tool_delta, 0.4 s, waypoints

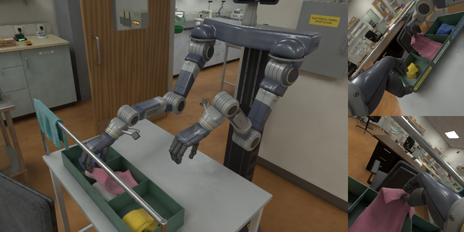R -276 628 758, -24 95 -22, -69 -32 -65, 4, tips 11 40 124, 21 59 125, 4 59 126, -13 53 122, -27 54 109. L 54 550 748, -9 100 -3, 95 9 31, 43, tips 15 -18 124, 21 -76 125, 4 -76 125, -12 -76 122, -27 -78 109. Base. Camera 794, 2 46 89, 100 -4 0

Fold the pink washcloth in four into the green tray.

R501509504496500500496t506521492i500490496m500492496r500498499l500500500 L500500500500500500501t500500500i500500500r500500500l500500500 B500500500
